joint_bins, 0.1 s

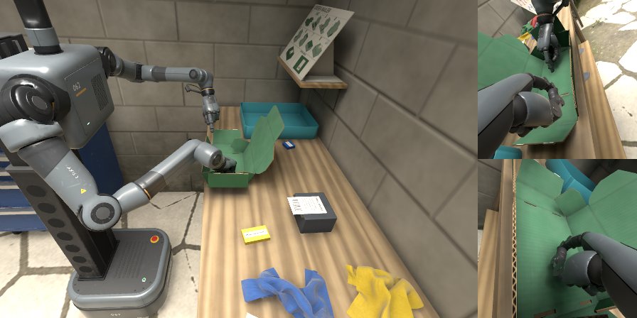R joints 24 22 -42 99 36 -60 -5, 545 9 8, 3 5 -100, 58 81 6, 0, tips 35 78 94, 30 110 121, 6 40 65, -13 38 59. L joints 2 66 -5 116 92 -70 -43, 475 305 101, 0 0 -100, -40 92 0, 0, tips 36 -77 94, 30 -110 121, 6 -40 65, -13 -38 59. Torso joints 681. Base. Camera 532 -743 662, 7 80 -59, 100 -6 5

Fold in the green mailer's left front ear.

128 128 128 128 128 128 128 0 128 128 128 128 128 128 128 128 128 128 128 128 123 128 129 127 133 123 111 0 128 128 128 128 128 128 128 128 128 128 128 128 128 128 128 128
